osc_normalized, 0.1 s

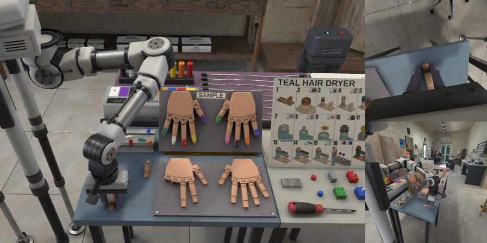R 348 -388 878, 1 1 -100, -95 30 -1, 25. Base. Camera 350 -989 1665, 26 73 -64, 95 -32 2

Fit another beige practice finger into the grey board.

[0.001, 0.001, -0.008, 0.000, 0.000, 0.000, 0.54, 0.000, 0.000, 0.000]
